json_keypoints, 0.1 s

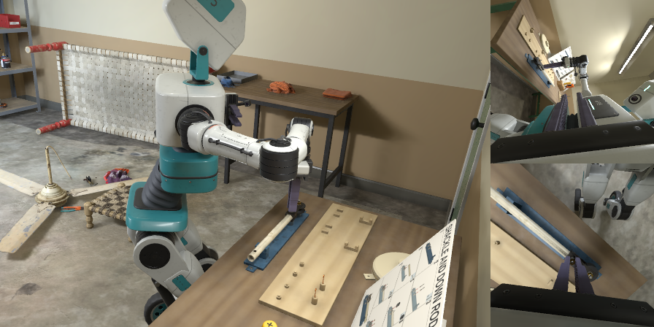R 355 -231 73, 0 0 -100, 10 100 0, 12. L 232 149 239, 5 -100 0, -1 0 100, 24. Base. Camera -31 -1369 701, 18 91 -38, 98 -17 6
{"right": {"points": [355.2, -231.1, 193.2, 353.6, -247.2, 73.2, 356.7, -215.1, 73.1]}, "left": {"points": [225.2, 268.9, 239.7, 231.5, 149.0, 261.2, 231.9, 149.2, 217.6]}, "base": [0.0, 0.0, 0.000]}

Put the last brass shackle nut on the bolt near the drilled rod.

{"right": {"points": [355.9, -231.5, 190.1, 350.1, -240.0, 70.2, 361.4, -223.1, 70.1]}, "left": {"points": [225.5, 268.8, 239.9, 231.8, 148.9, 261.3, 232.1, 149.1, 217.7]}, "base": [-0.1, 0.0, 0.000]}
